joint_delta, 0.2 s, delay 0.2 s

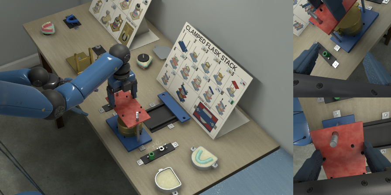R joints -27 37 60 0 -97 108, 585 39 974, 0 0 -100, 99 16 0, 86. L joints -18 -20 115 0 -45 139, 463 90 958, 73 -24 -64, -64 -59 -50, 94. Torso joints 801. Base. Camera 236 -1084 2174, 26 65 -71, 92 -38 -1

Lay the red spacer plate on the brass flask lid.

R499510391498598500489 L500499501500500500500 B500500500
